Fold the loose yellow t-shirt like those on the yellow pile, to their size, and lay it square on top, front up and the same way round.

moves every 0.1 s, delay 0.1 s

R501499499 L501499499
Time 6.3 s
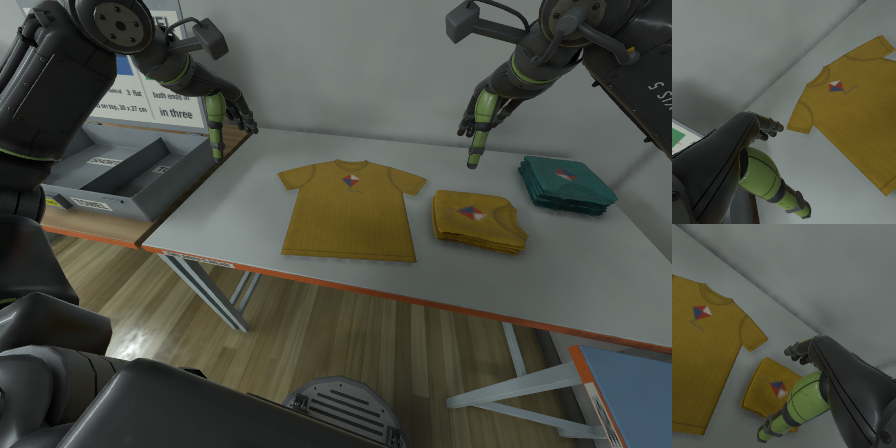C547 R561549344500600500527500596096t515488623i521606624m504606625r487607622l472604602e606538278 L452554356500600500473499404096t515512623i521394624m504394625r487393622l472396602e390547302

B504502495
B515508482
B529515465
B541521450
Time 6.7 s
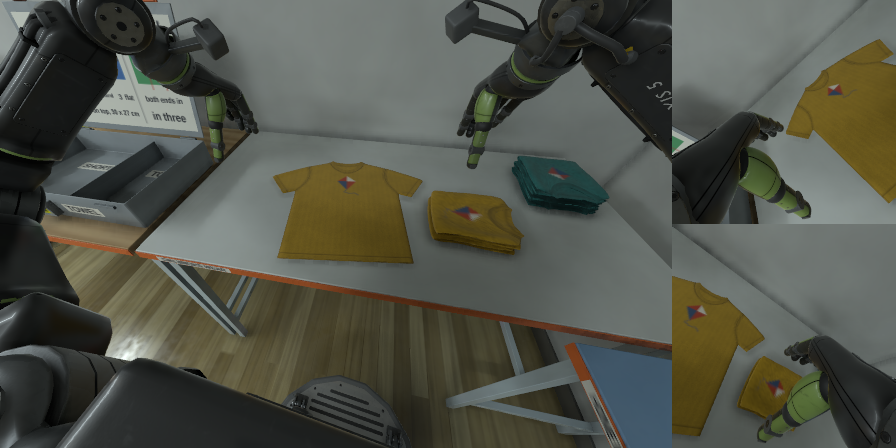C546 R561548345500600501527499596096t515488623i521606624m504606625r487607622l472604602e605538281 L452553357500600500473500404096t515512623i521394624m504394625r487393622l472396602e389547301

B548523443
L500501503 B549523443
B544521449
B533516460
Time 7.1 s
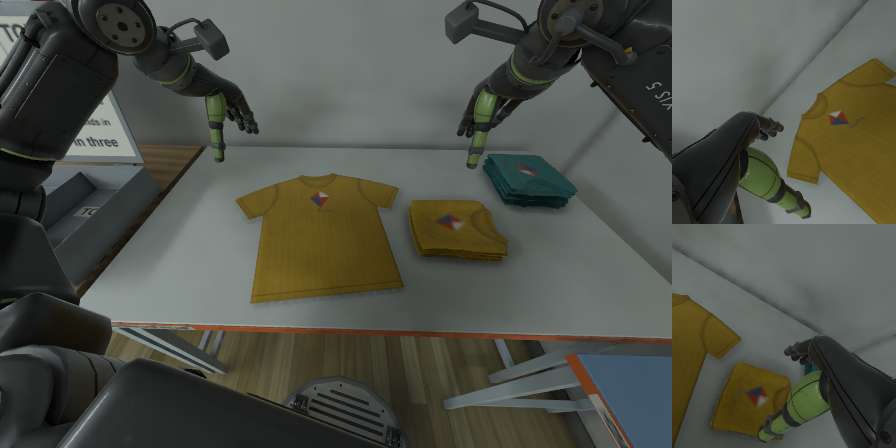C547 R561550344500600500527500596096t515488623i521606624m504606625r487607622l472604602e606538277 L453555356500600499473499404096t515512623i521394624m504394625r487393622l472396602e389547296

B518509476
hold
hold
hold
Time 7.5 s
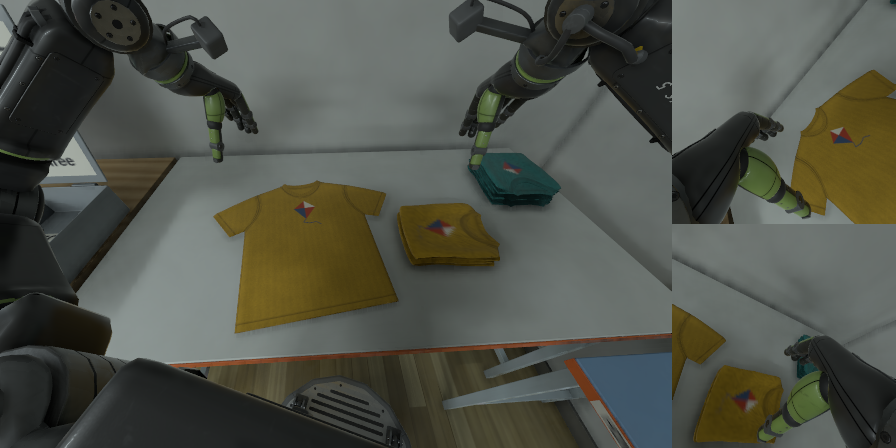C547 R561549343500600500527500596096t515488623i521606624m504606625r487607622l472604602e607538277 L452554355500600499473499404096t515512623i521394624m504394625r487393622l472396602e389547301

hold
hold
hold
hold
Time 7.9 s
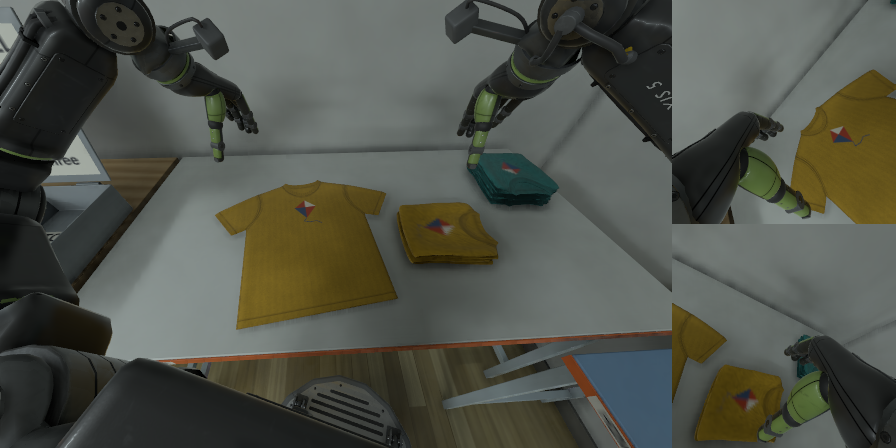C547 R561549344500600500527500596096t515488623i521606624m504606625r487607622l472604602e606538278 L452554356500600499473499404096t515512623i521394624m504394625r487393622l472396602e390547301

hold
R501498497
hold
R499501497500501500500t500510501i500490501m500489500r500489500l500492504 L504500501500501500500t500490501i500510501m500511500r500511500l500508504
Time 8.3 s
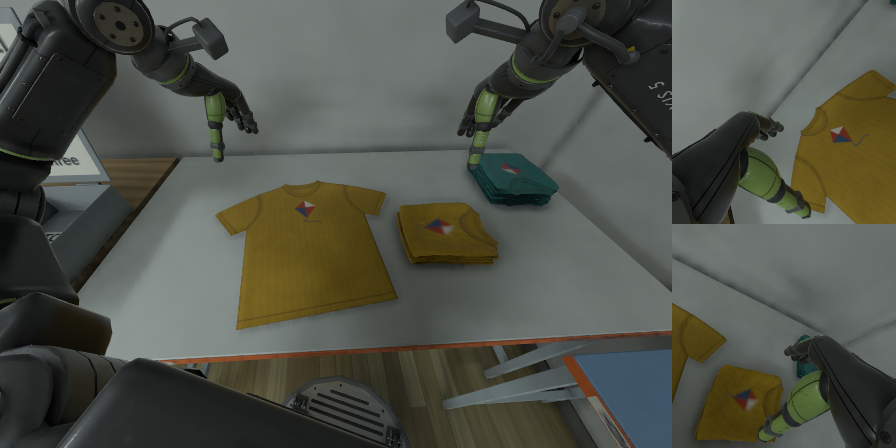C547 R561549344500600500527500596096t515488623i521606624m504606625r487607622l472604602e606538279 L452554356500600500473499404096t515512623i521394624m504394625r487393622l472396602e390547302

R496504493500504500500t500512501i500488501m500488500r500488500l500491505e502495497 L511501504500504500500t500489501i500512501m500512500r500512500l500509505
R492508487500508500500t500512501i500486501m500488500r500489500e501486495 L519503507500507500500t500487501i500514501m500512500r500512500
R488511481500511500500t500512500i500489500m500488500r500489500l501493503e500484495 L526506511500511500500t500488500i500511500m500512500r500512500l501507503
R485515477500513500500t500513500i500488500m500488500r500488500l501491503e498481495 L531508513500513500500t500488500i500512500m500512500r500512500l501509503
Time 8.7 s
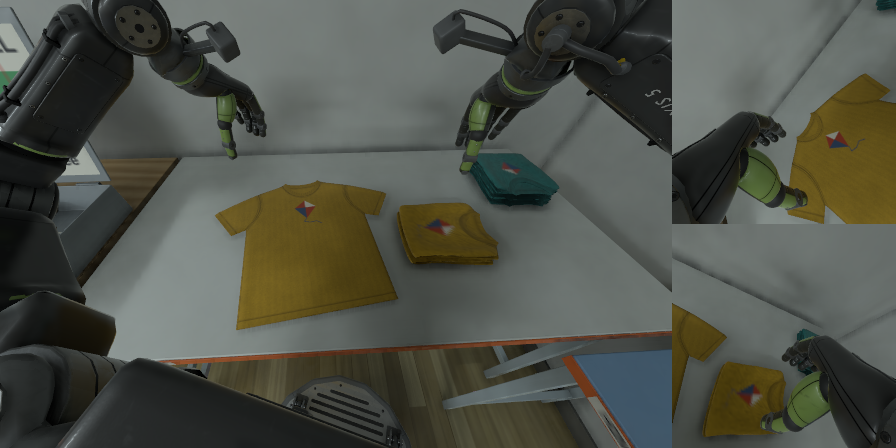C547 R558552340500600500535500594078t515500624i521592626m504594625r488595622l472596607e607535277 L458555359500600499465499406077t515500624i521408626m504406625r488406622l472404607e392547304

R483517476500514500500t500512500i500490500m500488500r500488500l501490502e495480497 L535509515501514500500t500488500i500510500m500512500r500512500l500510502
R483518476500515500500t500512500i500489500m500488500r500488500l500486501e491479499 L536510515501514500500t500488500i500511500m500512500r500512500l500514501
R484518477500515500500t500511500i500490500m500488500r500488500l500488500e489479500 L536512515501514500500t500489500i500510500m500511500r500511500l500512500
R485518478500515500500t500502500i500498500m500499500r500494500l500493500e486478501 L536513514501514499500t500492500i500505500m500505500r500505500l500505500
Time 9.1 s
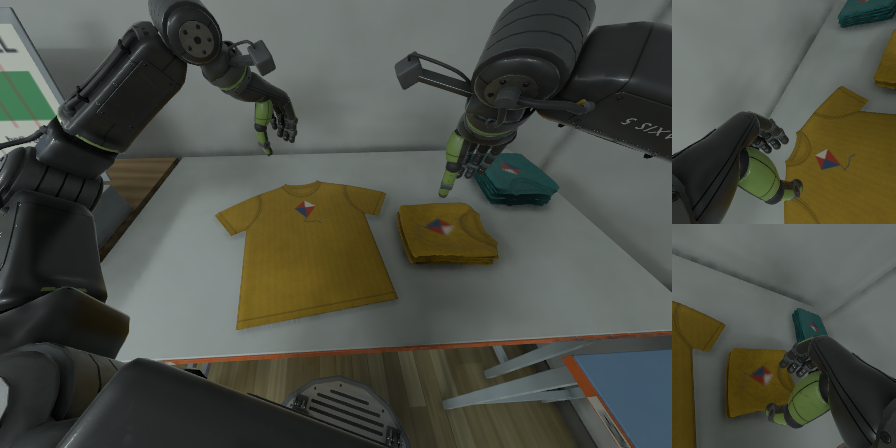C547 R550560331500600500554500584049t515515624i521578626m504579625r488579622l473581609e605527276 L473560365499600499446499416048t515485624i521422626m504422625r488421622l472419609e401549312

R485518479500514500500t501513498i500493499m500497499r500496500l500496500e483478502 L535513513501514499500t500498500i500504500m500504500r500504500l500504500
R486519480500514500500t500499500i500498500m500499500e481478502 L534514513500514500500t500501500i500501500m500501500
R487520481500514500500t501511498i500491499m500494499e479478502 L534515512500514500500t500497499i500505499m500503499
R489519482500513500500t499498500i500500501m500498500r500499500e478480502 L534516511501513499500t500498500i500501500m500501500
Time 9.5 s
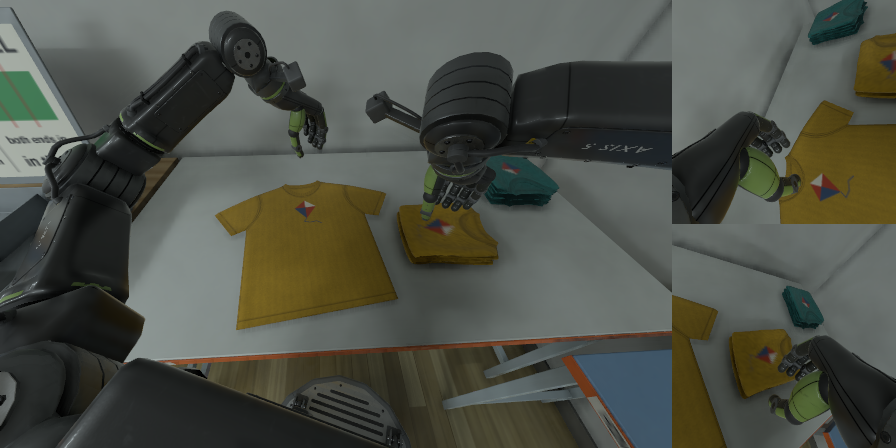C547 R544569322500600500571500571036t515523624i521572625m504574625r488574622l473575609e598517276 L488567372499600499430499429039t515481624i521427626m504427625r488427622l472424609e411552319

R489519484500512500500t500507499i500497499m500499500e478485504 L534516511501513499500t500495500i500503500m500501500
R490520485500512500500t499496501i500503500e477488505 L533516511501513500500t500500501i500499500
R490521487500512500500e477493507 L533518510501513500500
R491520487500512500500e480500510 L533520509500512500500t500501500
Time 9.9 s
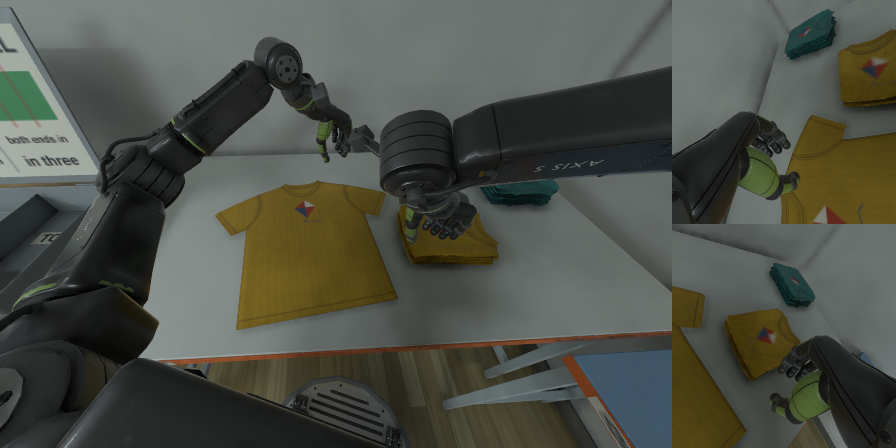C547 R539578316500600500583499556032t515525624i521570625m504572625r488573622l473575609e588510278 L502575377500600500417500445034t515478625i521429625m504428625r488427622l472425609e423555324

R491521487500511500500 L532521509500512500500
R492522488500511500500 L532521509501512499500
R492522488500511500500 L531523509501512499500
R492522489500510500500 L531524508501512500500
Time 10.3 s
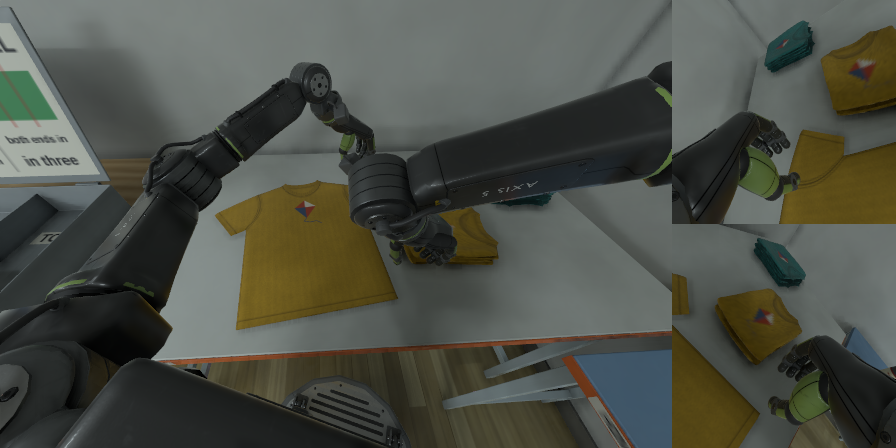C547 R534588311501600500591499541036t515522624i521572625m504572625r488573622l473575609e579511283 L516585381500600499408500461035t515478625i521428625m504428625r488427622l472425609e436558328

R493522490500510501500 L531525507501512500500
R494522491500509501500 L530525507500511500500
R495521493500508500500 L527524506500510499500
R496518494500507500500 L523521505501509499500
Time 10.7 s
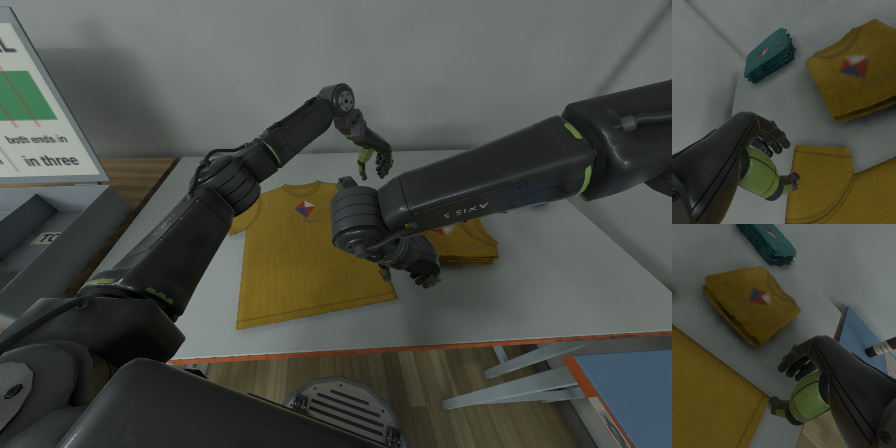C547 R531598307500600500596500527036t515522624i521572625m504572625r488573622l473575609e573517288 L529597385500600499403499478035t515478624i521428625m504428625r488427622l472425609e453561328

R497514496501506500500 L518517503501507500500
R498509497501504500500 L512510501501504500500
L505504500501502500500
hold
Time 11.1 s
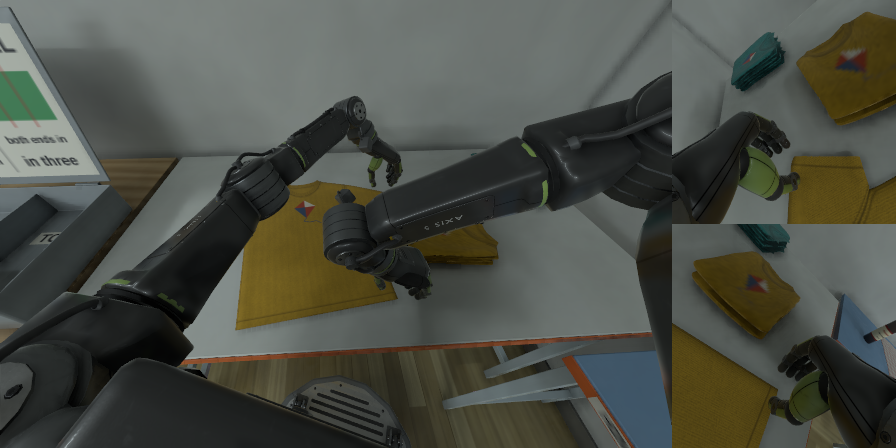C547 R530604305500600500598500520036t515522624i521572625m504572625r488573622l473575609e569521291 L536604386500600499401500487035t515478624i521428625m504428625r488427622l472425609e466561326

hold
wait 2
L500498498
R501498499 L500497497
hold
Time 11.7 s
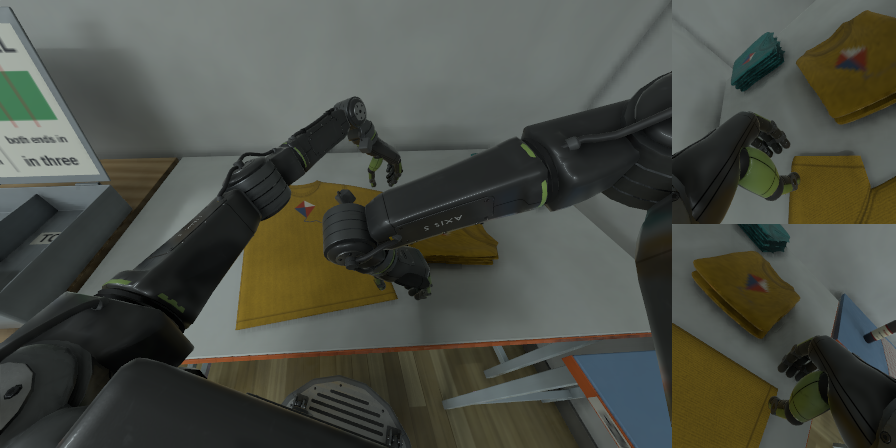C547 R530603306500600500598500520036t515522624i521572625m504572625r488573622l473575609e569521291 L536603386500600500401500487035t515478624i521428625m504428625r488427622l472425609e467561326

hold
hold
R500502499 L500502499
R499505500 L500504498
R499507501 L499507498
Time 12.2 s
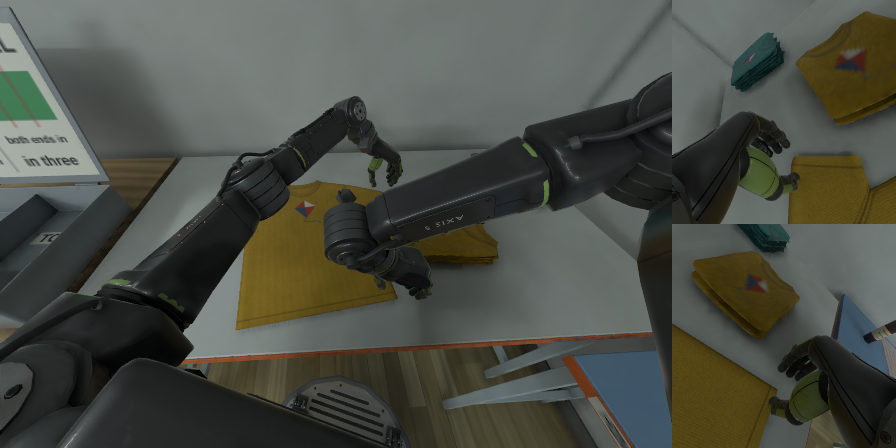C547 R530604306500600500598500520036t515522624i521572625m504572625r488573622l473575609e570521291 L536604386500600500401500487035t515478624i521428625m504428625r488427622l472425609e466561326

R499509502 L499509499
R498510502 L499510499
R498510501e499512505 L499510498
R499508501 L499508498
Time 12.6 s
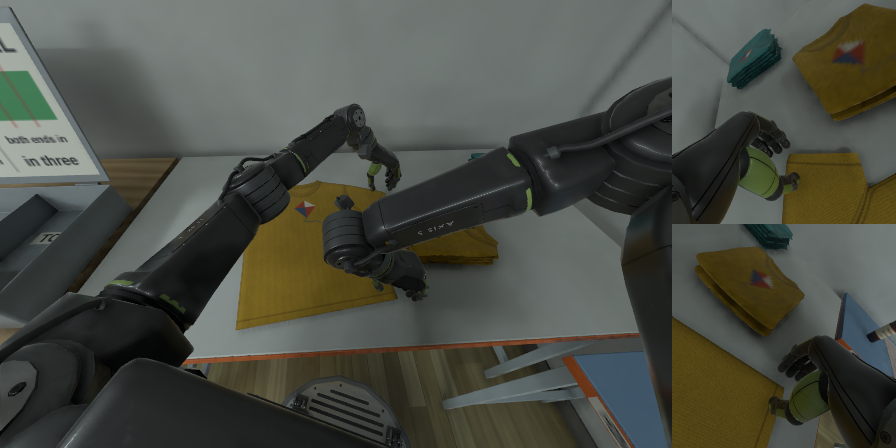C547 R529608307500600500598500520036t515522624i521572625m504572625r488573622l473575609e568524292 L535608386500600500401500487035t515478624i521428625m504428625r488427622l472425609e466563326

R500506501 L499505498
L500502498
R500500499 L500500499
hold
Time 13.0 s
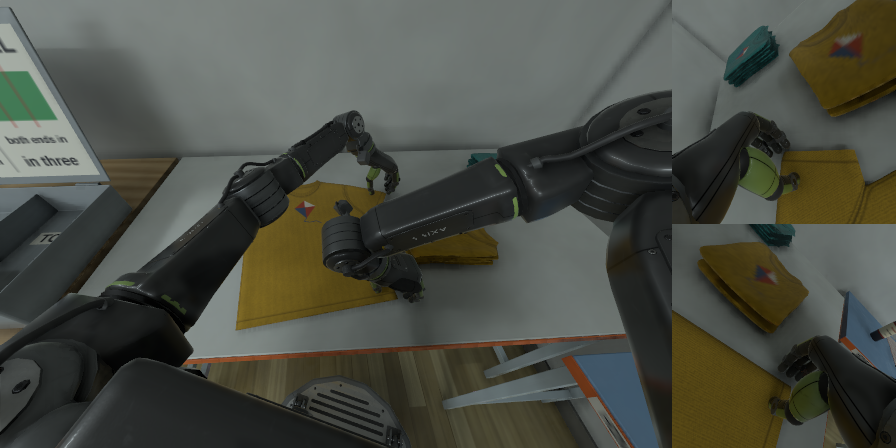C547 R529611307500600500598500520036t515522624i521572625m504572625r488573622l473575609e568527293 L535611385500600500401500487035t515478624i521428625m504428625r488427622l472425609e466565326

hold
R500501499 L500500498
R500502499 L500501498
hold
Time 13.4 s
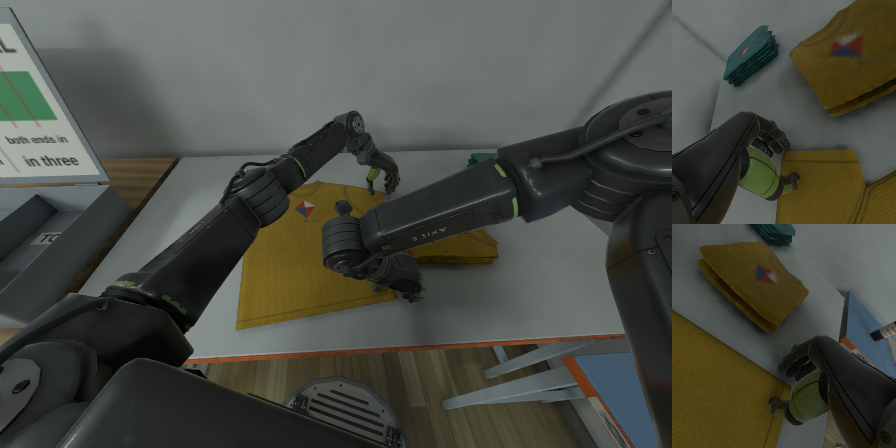C547 R529611307500600500598500520036t515522624i521572625m504572625r488573622l473575609e568527294 L535611386500600500401500487035t515478624i521428625m504428625r488427622l472425609e466565326

hold
Rt501499500 L500499499
hold
L500499499
R500502499e502507502 L500500499
R500503499e503511503 L500501499
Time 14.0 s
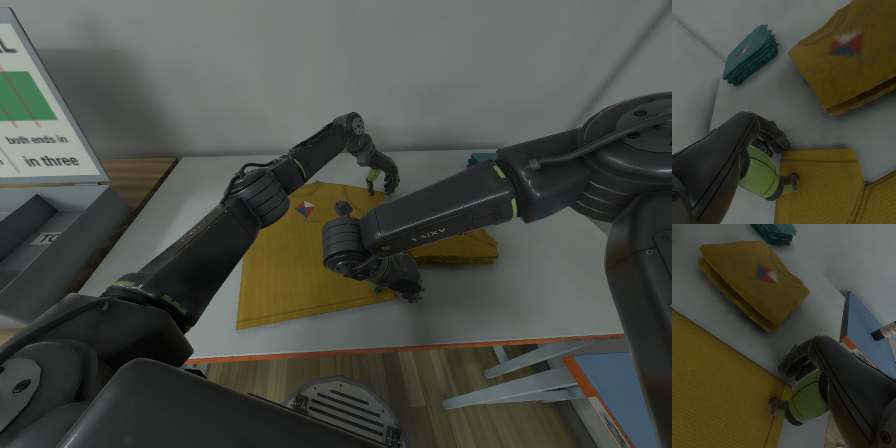C547 R529611307500600500598500520036t515522624i521572625m504572625r488573622l473575609e568528294 L535612386500600500401500487035t515478624i521428625m504428625r488427622l472425609e466566326

Rt501498501
hold
hold
R500502498 L500501498
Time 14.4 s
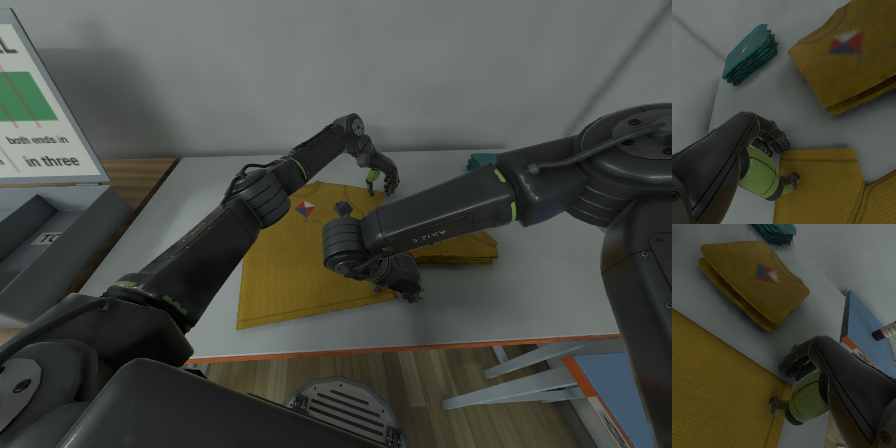C547 R529612308500600500598500520035t514522624i521572625m504572625r488573622l473575609e569530294 L535612386500600500401500487035t515478624i521428625m504428625r488427622l472425609e466566326

R500501498 L500502499
Rt501497501
hold
hold
Rt501497500 L500500498
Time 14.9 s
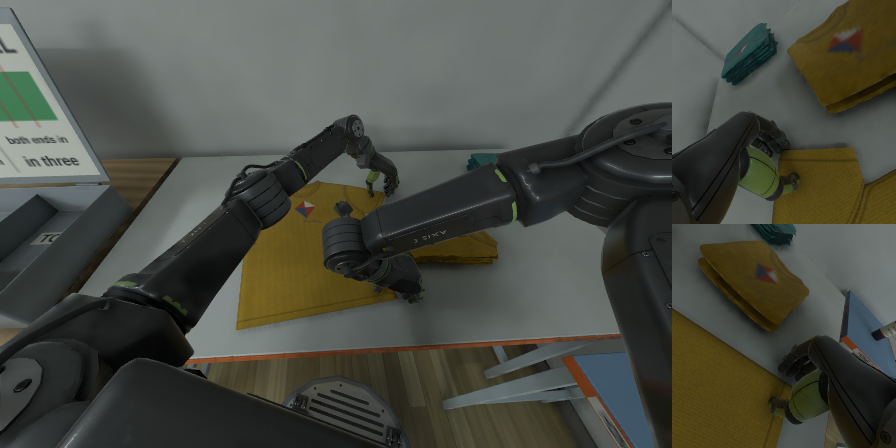C547 R529611307500600500598500520035t515522625i521572625m504572625r488573622l473575609e569530294 L535613386500600500401500487035t515478624i521428625m504428625r488427622l472425609e466566326

Rt501496500 L500501498
L500501499
hold
Lt500501500
